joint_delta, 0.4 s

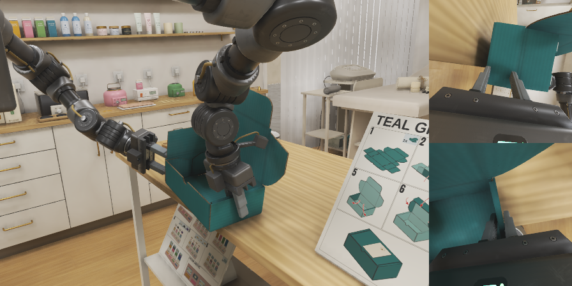R joints 82 14 -119 98 -56 -28 -8, 511 -107 927, 27 4 -96, 0 -100 -4, 16. L joints 49 50 -105 106 18 4 -50, 464 123 975, 43 -85 -30, -3 -34 94, 43. Torso joints 904. Base. Camera 111 -651 1271, 52 81 -28, 84 -55 -5

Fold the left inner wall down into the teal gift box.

R500480496491478498519484 L600481479569349327518506 B500500500
